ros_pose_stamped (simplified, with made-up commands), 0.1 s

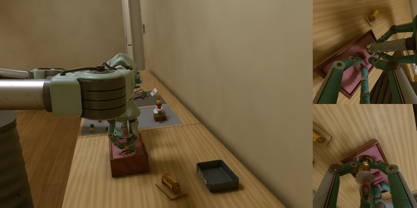R 506 -155 89, 0 0 -100, -17 98 0, 20, tips 0 -19 145, 15 10 145, -14 9 145. L 531 -85 98, -23 -64 -74, -26 -69 68, 19, tips 0 18 147, 15 -9 146, -14 -9 147. Camera 186 -919 453, 47 84 -28, 86 -51 -6
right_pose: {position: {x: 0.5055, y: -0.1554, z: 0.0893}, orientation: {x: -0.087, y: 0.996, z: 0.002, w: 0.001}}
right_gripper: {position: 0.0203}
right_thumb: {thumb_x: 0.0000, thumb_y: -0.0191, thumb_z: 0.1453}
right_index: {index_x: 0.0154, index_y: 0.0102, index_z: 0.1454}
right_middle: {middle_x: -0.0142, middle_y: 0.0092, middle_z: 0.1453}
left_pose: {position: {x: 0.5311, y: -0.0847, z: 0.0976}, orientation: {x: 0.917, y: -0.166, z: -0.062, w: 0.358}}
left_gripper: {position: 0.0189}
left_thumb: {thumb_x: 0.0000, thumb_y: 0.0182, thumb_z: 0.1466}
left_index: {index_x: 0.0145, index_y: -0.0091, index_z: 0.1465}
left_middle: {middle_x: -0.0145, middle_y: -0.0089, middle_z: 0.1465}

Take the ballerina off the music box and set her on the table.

right_pose: {position: {x: 0.5082, y: -0.1543, z: 0.0889}, orientation: {x: -0.087, y: 0.996, z: 0.001, w: 0.000}}
right_gripper: {position: 0.0054}
right_thumb: {thumb_x: 0.0000, thumb_y: 0.0041, thumb_z: 0.1321}
right_index: {index_x: -0.0126, index_y: -0.0088, index_z: 0.1244}
right_middle: {middle_x: 0.0132, middle_y: -0.0092, middle_z: 0.1242}
left_pose: {position: {x: 0.5317, y: -0.0828, z: 0.0833}, orientation: {x: 0.919, y: -0.164, z: -0.064, w: 0.352}}
left_gripper: {position: 0.0517}
left_thumb: {thumb_x: 0.0000, thumb_y: 0.0182, thumb_z: 0.1462}
left_index: {index_x: 0.0309, index_y: -0.0280, index_z: 0.1520}
left_middle: {middle_x: -0.0300, middle_y: -0.0287, middle_z: 0.1514}
